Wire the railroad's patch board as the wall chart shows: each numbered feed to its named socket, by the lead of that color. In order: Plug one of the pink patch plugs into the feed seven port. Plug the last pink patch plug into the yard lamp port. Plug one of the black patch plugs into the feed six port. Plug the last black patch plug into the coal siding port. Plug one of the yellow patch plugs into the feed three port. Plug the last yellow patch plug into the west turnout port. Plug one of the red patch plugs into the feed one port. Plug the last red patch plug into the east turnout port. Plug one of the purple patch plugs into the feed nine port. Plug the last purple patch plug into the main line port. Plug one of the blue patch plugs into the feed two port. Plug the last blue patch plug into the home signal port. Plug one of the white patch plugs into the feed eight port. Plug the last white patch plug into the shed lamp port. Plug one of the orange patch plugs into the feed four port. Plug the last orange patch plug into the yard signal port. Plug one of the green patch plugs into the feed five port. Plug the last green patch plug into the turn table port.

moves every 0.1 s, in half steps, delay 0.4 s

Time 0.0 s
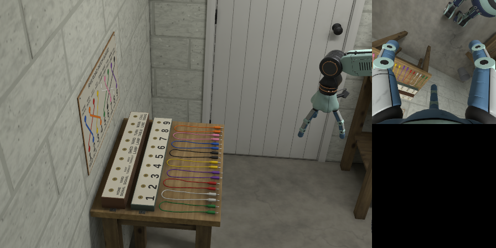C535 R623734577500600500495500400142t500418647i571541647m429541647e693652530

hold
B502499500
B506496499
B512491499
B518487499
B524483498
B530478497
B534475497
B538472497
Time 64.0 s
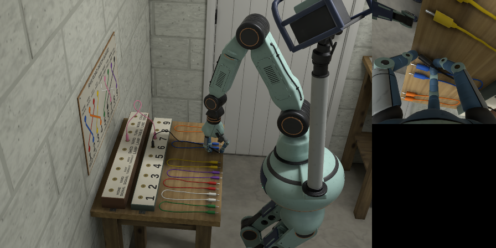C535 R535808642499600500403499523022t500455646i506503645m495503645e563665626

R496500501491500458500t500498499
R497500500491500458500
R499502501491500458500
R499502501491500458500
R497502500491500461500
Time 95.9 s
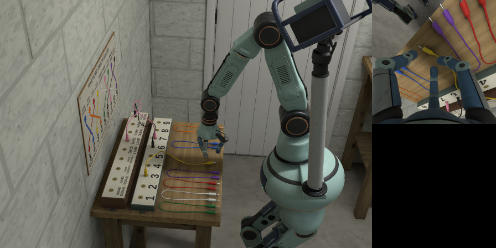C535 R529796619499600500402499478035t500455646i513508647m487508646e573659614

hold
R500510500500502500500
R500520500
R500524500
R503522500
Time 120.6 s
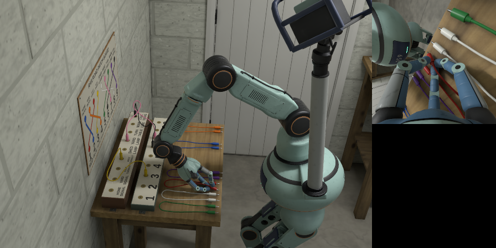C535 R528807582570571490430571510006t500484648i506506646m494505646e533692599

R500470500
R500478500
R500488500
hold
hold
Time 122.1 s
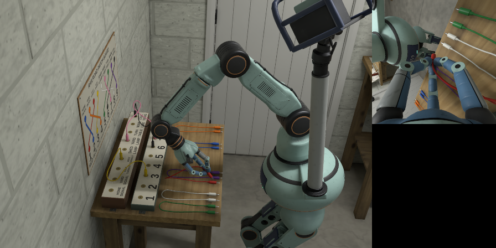C535 R522785580563577491428563528003t500487648i508503646m493500646e544678600

R405496472527572529500
R402498472523574528500
R402500472519574527500
R403502470515576525500
R412506473510574524500
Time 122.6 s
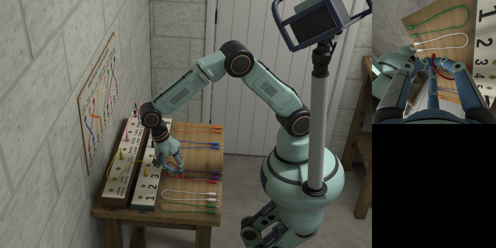C535 R496778573536593495449525583003t500487648i508503646m493500646e546678597

R423510479506566523500
R447520485503546517500
R472532492502528510500
R490540496
R501542499500504500500
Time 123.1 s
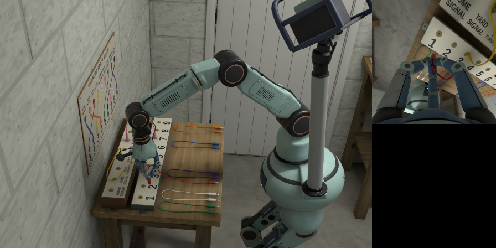C535 R469778566510599495513503599003t500487648i508503646m493500646e540685592

R506534500
R507522501
R504510501
hold
hold
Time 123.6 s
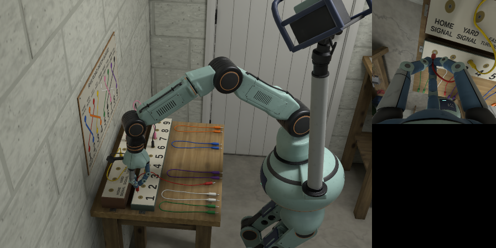C535 R462786564502600496536503593003t500487648i508503646m493500646e536690590

hold
hold
R503504503
R504506504
R506508503
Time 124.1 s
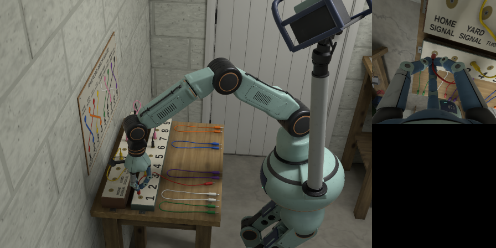C535 R462789564502600496536503593003t500487648i508503646m493500646e536690590

R504508501
R504510501
R504510501
hold
hold
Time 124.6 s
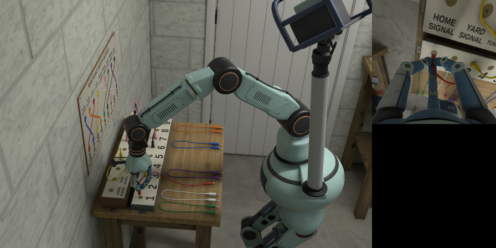C535 R463791564502600496536503593003t500487648i508503646m493500646e536690591

hold
R500504500t500507497i495499498m505501498
R500508500t500511495i490496495m510498495
R500512500t500515492i485492490m515494490
R499514499t500515492i484490489m517492489
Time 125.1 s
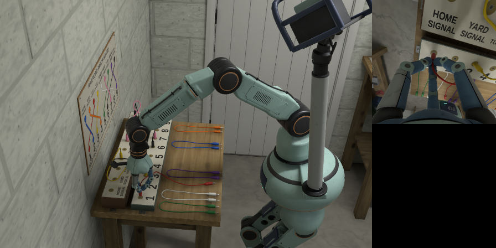C535 R464792565502600496536503593003t500487648i508503646m493500646e536690591

R499516499
R499518499
R501520499
R501522499
R501526499
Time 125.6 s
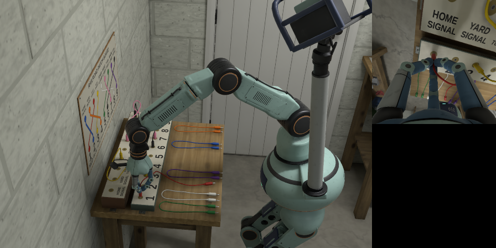C535 R464794565501600496536503593001t500490647i507505646m494502646e536691590

R499502499500500500500
hold
hold
hold
hold
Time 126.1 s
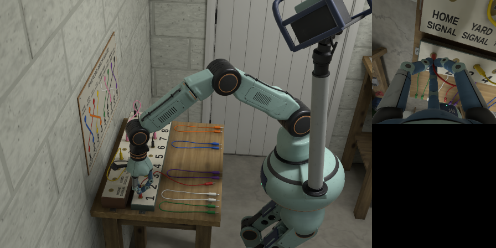C535 R464795565501600496536504593001t500490647i507505646m494502645e535691590

hold
R501494501501500499500
R501490501
hold
hold
Rt500497499i501501499m497502500
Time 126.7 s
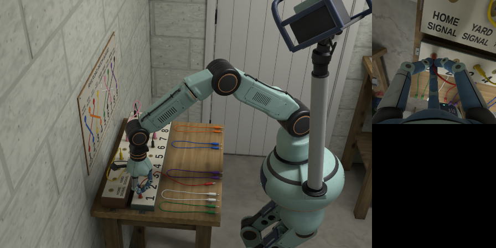C535 R463795564501600496536503593001t500490647i507505646m494502646e535691590

Rt500496499i504502500m496502500
Rt500495499
Rt500495499i504501500m496502500
Rt500495499i504502500m496503500
Rt500494500m496503501
Rt500492501i502501501
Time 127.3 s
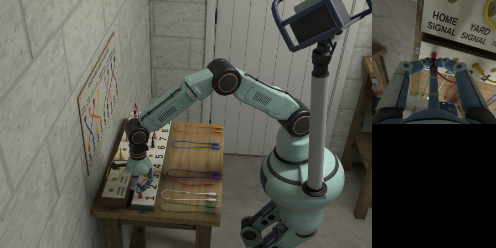C535 R463793565501600496536503593005t500487646i509506646m492503646e536691590

Rt500491501
Rt500491501
Rt500491501m500501500
Rt500491501
Rt500491500
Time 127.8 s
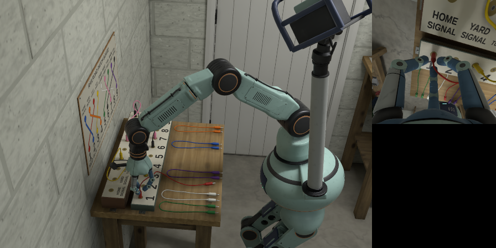C535 R464794565502600496536503593019t500477646i513508646m487507647e536691590

Rt500491500
R500490500t500491500
R500478500t500493500
R500460500
R501448501499498499500
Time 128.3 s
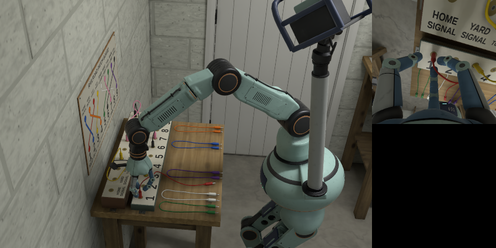C535 R464794565502600496536503593029t500463647i513508647m487508647e536691590

R509450503500490500500
R517464505500480500500
R536482512500462500500
R553498520501442501500
R568504527501430501500
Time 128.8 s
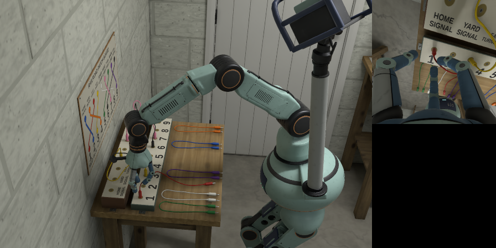C535 R464784565502600496535503594034t500455647i513508647m487508647e538688591

R577506530501424501500
R581508531500422500500
R581508531500422500500
R581508531500420500500
R580508530501422501500
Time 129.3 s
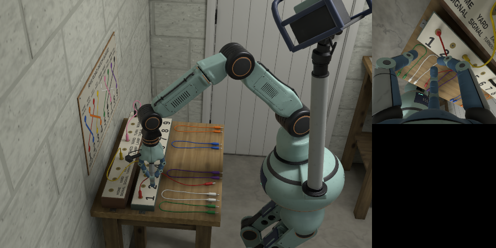C535 R477782570502600498487503599034t500455647i513508647m487508647e546678594

R581508531501422501500
R581506531500422500500
R581508531500422500500
R578510528500424503500
R573516526500426503500
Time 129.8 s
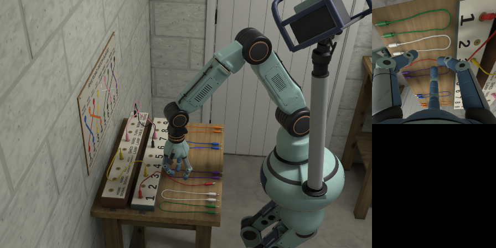C535 R499784578501600499424501565034t500455647i513508647m487508647e560666599

R564526523500434503500
R544540515501452501500
R526548508500472500500
R507550504
R500546506
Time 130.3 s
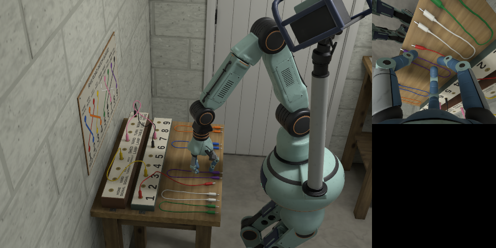C535 R520787585499600499400499500034t500455647i513508647m487508647e573659604

R497534506
R499520504501502501500
R500508503
hold
hold
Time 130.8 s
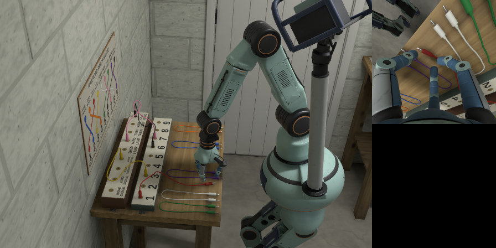C535 R525800588499600499402499482034t500455647i513508647m487508647e567662603

hold
R500510500
R501522499
R501526499
R500522500
R500516500
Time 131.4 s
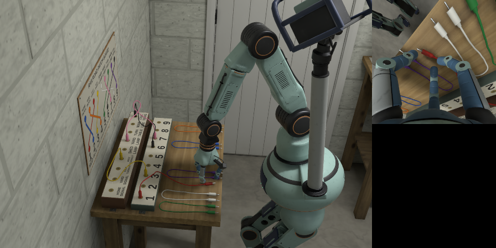C535 R525802588498600499402498483034t500455647i513508647m487508647e565663602

R500512500
hold
R500502500
hold
hold
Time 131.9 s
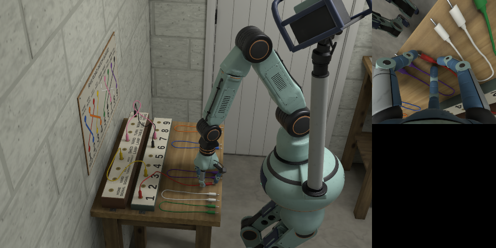C535 R525807588498600499402498483034t500455647i513508647m487508647e560666601

hold
hold
R500502500
hold
R500502500
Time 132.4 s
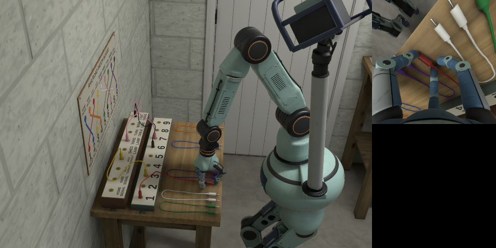C535 R525808588498600499402498483035t500455647i513508647m487508647e559666600

hold
Rt500500499
hold
Ri497498500m503498500
Rt500501500
Rt500501501
Rt500502501i496498499m504498499
Rt500501501i496497499m504498499
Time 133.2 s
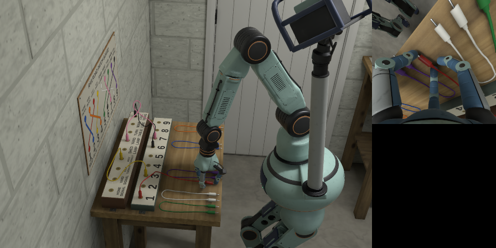C535 R525808588498600499402498483034t500455646i513508647m487508647e559666600

Rt500501501i496497499m504498499
Ri497498499m503498499
Rt500500501m503497499
Rt500499500i497499499m504497499
Rt500499498i496498498
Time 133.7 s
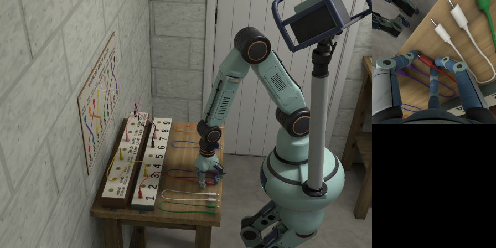C535 R525808588498600499402498483027t500456647i509505646m491505646e559666600

Rt500497498i495498498m504497498
Rt500497498i499499500m502499499
Rt500499499m501501499
Rt500501500i500501500
Rt500502501m500501499
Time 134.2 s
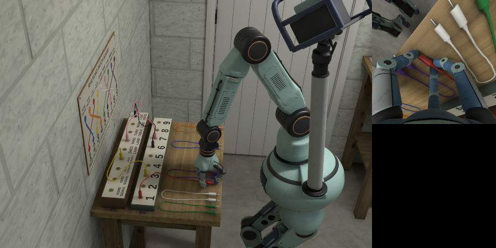C535 R525808588499600499402498483023t500455647i506503646m495503646e559666600

Rm500501500
hold
R500500500500500497500t500502501
R499500501503500483500t500503501
R497500500505500469500t500504501
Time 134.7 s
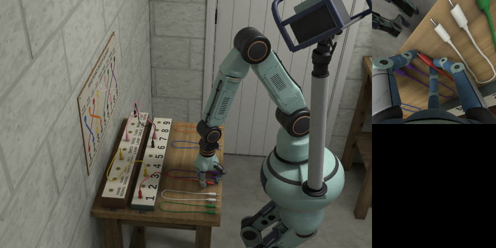C535 R525808588498600499402498483024t500454646i506503646m494503645e559667600

R496500499508500460500t500501500
R496500499508500457500t500498500
R497500500508500457500
R497500500508498457500
R497502500508498457500
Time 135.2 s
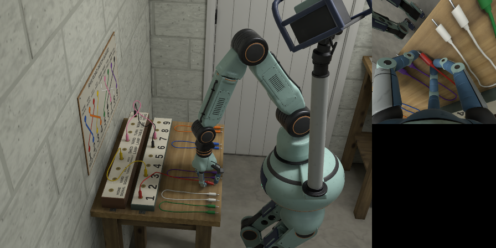C535 R525808588510599501402510483022t500457647i506503646m494503646e556669600

R499502499509500459500
R499502499509500459500
R499500499508500460500
R499500501504500473500
hold
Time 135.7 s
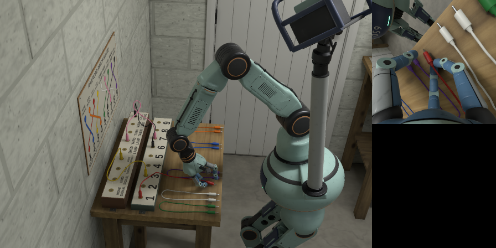C535 R525808588548587508414549484023t500455647i506504646m494503646e542681597

hold
hold
hold
Rt500509500
Rt500503502
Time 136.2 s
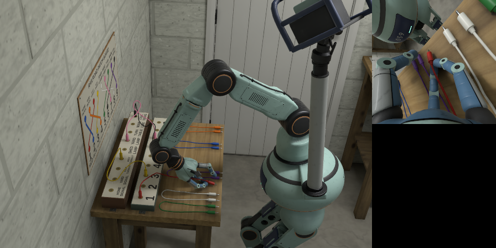C535 R525807588570571512431571487023t500455647i506504646m494503646e532694594

Rt500503502
Rt500503502
Rt500504502
hold
Rt500505501
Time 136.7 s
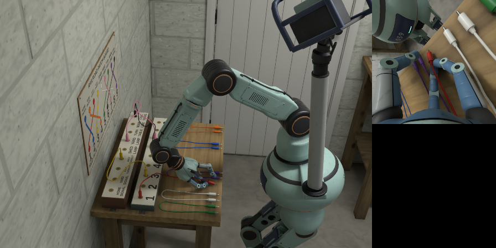C535 R526807588570571512430571487020t500460648i506504646m494503646e532694594

Rt500507500
Rt500507500
Rt500507500
Rt500507499
Rt500508499
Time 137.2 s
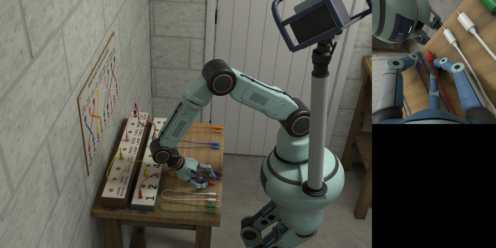C535 R526807588570571512430571487017t500464651i506504646m494503646e533694594

Rt500508499
R500496500t500508499
R500490500t500508498
R500482500t500510497i500499500
R500474500t500511496i500497499m501498499
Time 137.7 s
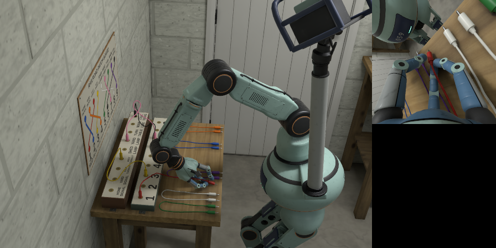C535 R526807588570571512430571487010t500474650i506504646m494503646e533694594

R500468500t500512495i500495499m502497499
R500466500t500512494i499494498m503495498
R500470500t500511494i498494497m503495497
R500478500i497493497m504494497
R500488500
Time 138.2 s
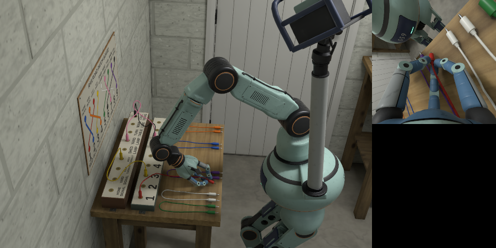C535 R526803588569571512430570487004t500485648i506505646m494504646e534691595

hold
hold
R500490500
R500478500
R494456500497496500500
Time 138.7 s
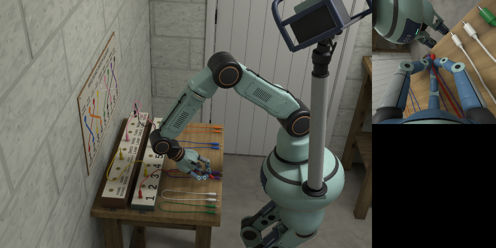C535 R526797588569571512430570487002t500488647i507504646m494504646e537687596

R483436503490492502500
R460420506476480507500
R438414510462468513500
R418428513456458519500
R403446514452450523500
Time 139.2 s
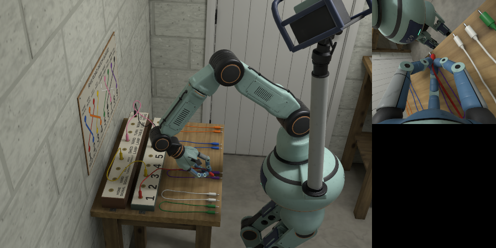C535 R525792588569571512430570486002t500488647i507504646m494504646e539684596

R396466513454444525500
R396480513458440526500
R396488513462438525500
R396490513466434526500
R396494513471432527500
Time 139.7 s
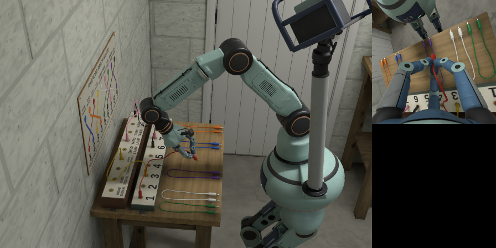C535 R507772591555583505433548443002t500488647i507504646m494504646e546677601

R398496513474432527500
R396498513476428527500
R396500513482428527500
R396502513486428529500
R400504512488428530500
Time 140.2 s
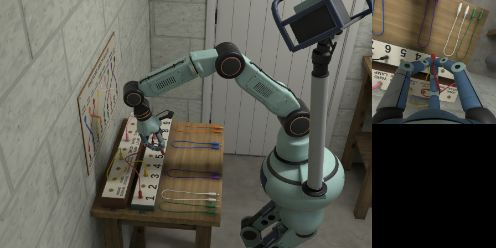C535 R478768595532595500474509404002t500488647i507504646m494504646e540683604

R418510510492438526500
R438522507497450520500
R463538503499470513500
R483548503500486506500
R494548500500496503500
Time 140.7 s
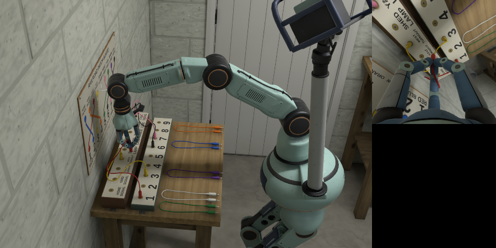C535 R450768598509600497540494409002t500488647i507504646m494504646e530696605

R497546494500498503500
R498534493
R498520493
R499510496
hold
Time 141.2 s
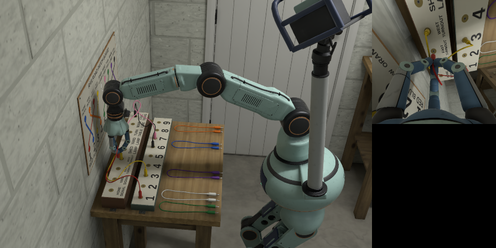C535 R440777600500600497562498422002t500488647i507504646m494504646e526703606

hold
R501506496
R501512493
R501512493
R500508494
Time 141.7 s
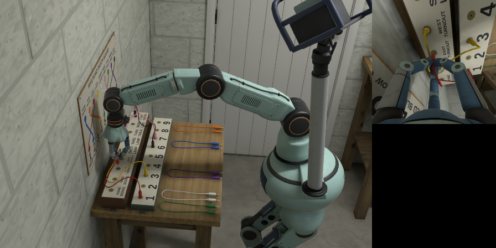C535 R440783598499600497563498422002t500488647i507504646m494504646e525704605

R499508496
R499508496
R499506496
hold
R500502500
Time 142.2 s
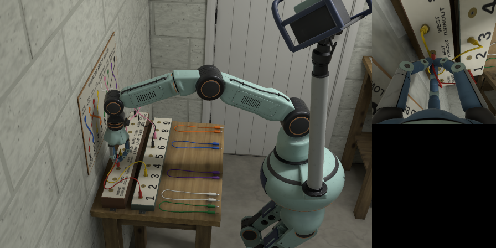C535 R440785597499600497563498422002t500488647i507504646m494504646e525705604

hold
Rt500502499i498499499m501499499
R500506500t500507497i492496496m507495496
R500510500t500512494i487493492m513492492
R500512503t500514493i485491490m515490490
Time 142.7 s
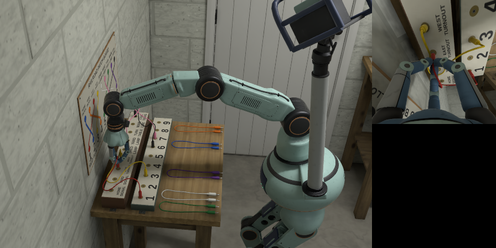C535 R439786596499600497563498422002t500488647i507504646m494504646e525706604

R500514503
R500514500
R500518500
R500520500500500500500
R500520500
